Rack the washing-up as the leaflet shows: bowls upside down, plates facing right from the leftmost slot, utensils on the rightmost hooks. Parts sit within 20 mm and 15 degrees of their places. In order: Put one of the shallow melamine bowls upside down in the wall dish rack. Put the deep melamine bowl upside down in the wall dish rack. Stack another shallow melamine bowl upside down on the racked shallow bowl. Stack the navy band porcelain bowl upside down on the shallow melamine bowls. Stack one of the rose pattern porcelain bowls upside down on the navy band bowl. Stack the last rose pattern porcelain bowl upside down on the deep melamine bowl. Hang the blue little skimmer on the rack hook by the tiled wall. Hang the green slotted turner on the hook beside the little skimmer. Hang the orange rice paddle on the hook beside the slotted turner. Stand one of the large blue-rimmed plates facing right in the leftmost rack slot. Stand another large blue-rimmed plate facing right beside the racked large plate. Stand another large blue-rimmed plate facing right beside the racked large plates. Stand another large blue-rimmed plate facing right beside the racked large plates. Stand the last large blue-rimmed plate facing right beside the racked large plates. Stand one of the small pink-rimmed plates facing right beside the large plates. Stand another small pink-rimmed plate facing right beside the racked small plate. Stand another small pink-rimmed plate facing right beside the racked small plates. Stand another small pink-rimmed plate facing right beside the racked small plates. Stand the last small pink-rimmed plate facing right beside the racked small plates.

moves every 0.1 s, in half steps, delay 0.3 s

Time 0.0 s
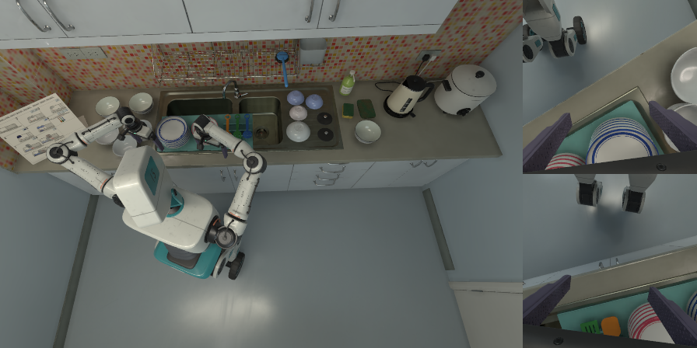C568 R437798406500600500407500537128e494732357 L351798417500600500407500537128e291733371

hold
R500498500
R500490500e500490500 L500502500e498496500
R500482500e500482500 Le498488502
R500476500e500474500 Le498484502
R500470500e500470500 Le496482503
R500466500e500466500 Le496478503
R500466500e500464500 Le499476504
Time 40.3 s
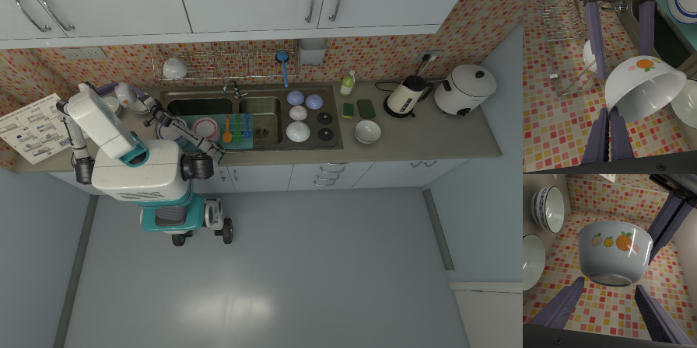C568 R329769485428500569500400500084e438803408 L313754485551533579480594474004e270793389

R500498500500500500460
R500498500500500500460
R500500500500500500460
hold
R500500498500500502460
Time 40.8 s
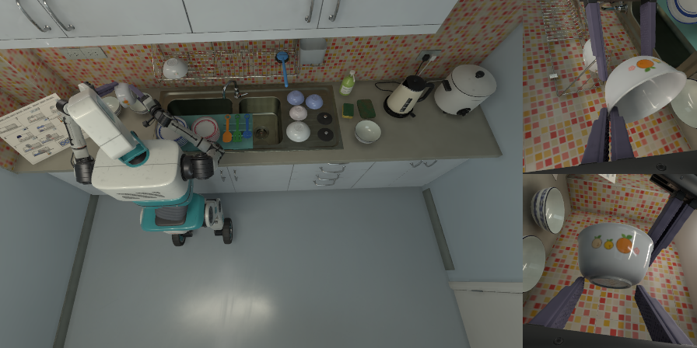C568 R328769485428500569500400500084e437803407 L313754485551533579480594474004e270793389

R497498496500500500490
R498496498500500500490
R498498498500498500490
hold
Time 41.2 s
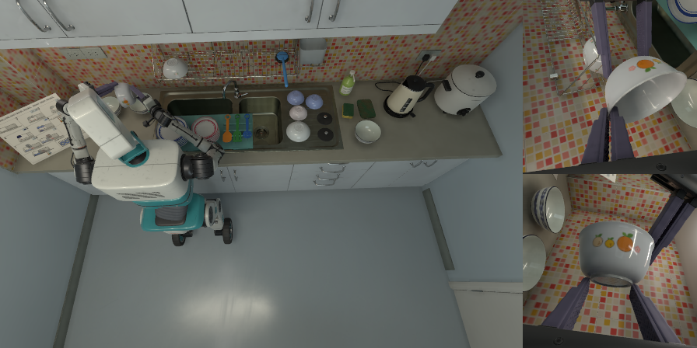C568 R329769485428500570500400500066e437803407 L313754485551533579480594474004e270793388

hold
hold
hold
L502500502500500500532
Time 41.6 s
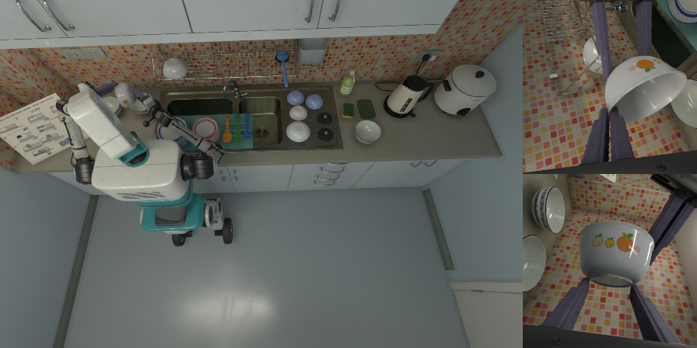C568 R329769485428501569500400500066e437803407 L313754485551533579480594474004e270793389

hold
hold
hold
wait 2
L495500497
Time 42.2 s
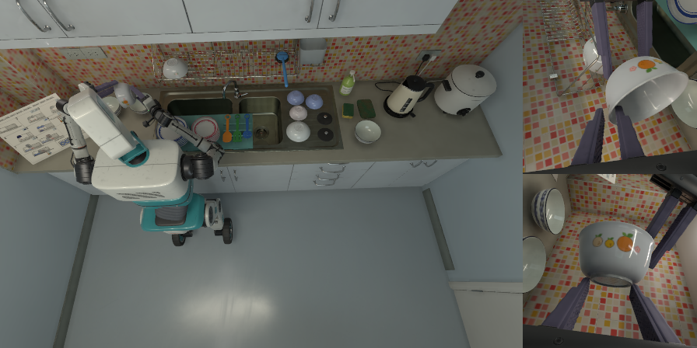C568 R328769485428500569500400500066e437803407 L313754485551533579480594473030e270793389

L489496494
R506498501 L475492486
R515498504 L460490479
R529496505501502494500 L451494472497502505500
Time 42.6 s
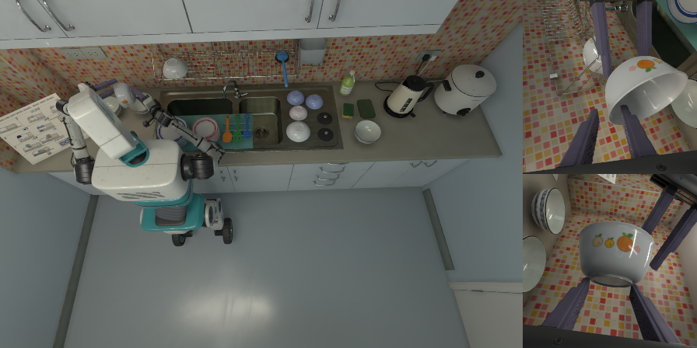C568 R328769485428500569500400500066e437802408 L312754485551533579480594474036e270793388

R545490504504502485500 L452504468493502509500
R555482503504502475500 L466518465491500518500
R561476500506504464500e561442550 L490532463485502531500
R565472499507506456500 L510542462480502538500
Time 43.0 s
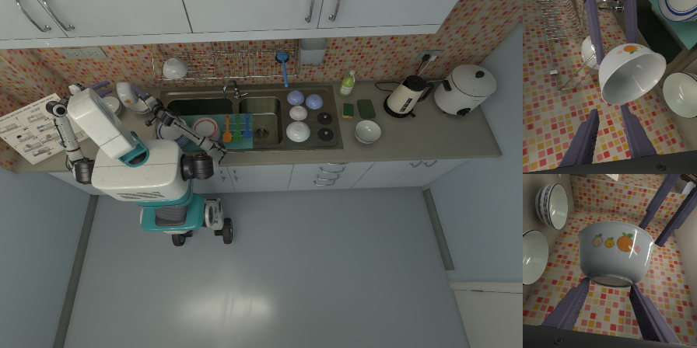C568 R333768485428503570496400500066e440802408 L303753480551536578477593472036e266791385

R569470498506506454500 L521550460479502542500
R568470496506504452500 L525552459479502544500
R568468496506506452500 L525550459477504545500
R568468496506506452500e528414536 L525550459477504545500e480438528
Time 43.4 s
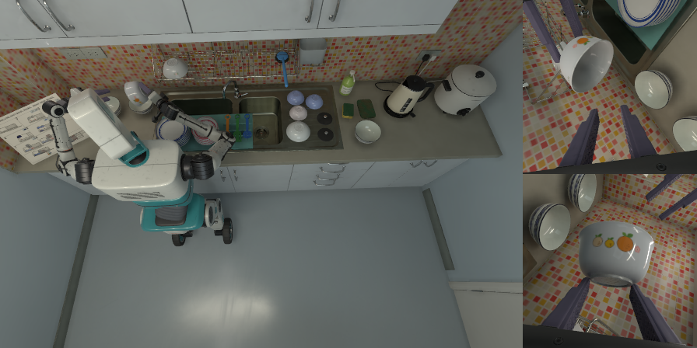C568 R347763485434520573467406496066e453790418 L302760471540556573456581462036e259785382

R570468496506506452500 L523550457477502545500e486434535
R571466498506506452500 L523548455477502545500e500442549
R571464498506506452500 L523546457477504543500e516452560
R569466498505506457500 L523544459479504540500e525460563
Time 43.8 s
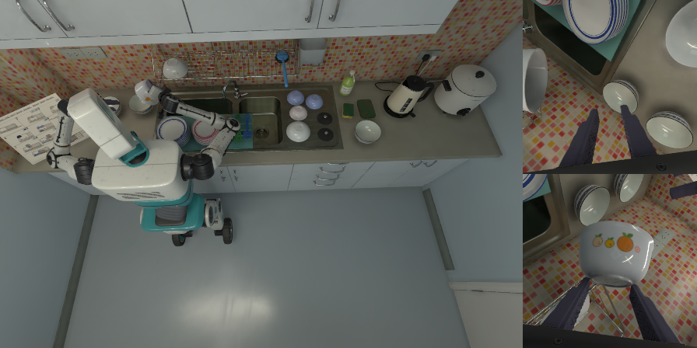C568 R363756484448538576435424493066e461772427 L308772462518577561431554452036e254773386

R563472499505504461500 L522538464480504538500e524448559
R559476502506504464500 L523534466482504536500e519424552
R566478509504506467500 L520536464481502534500e523410549
R573482514502504467500 L520538462479502534500e540408554
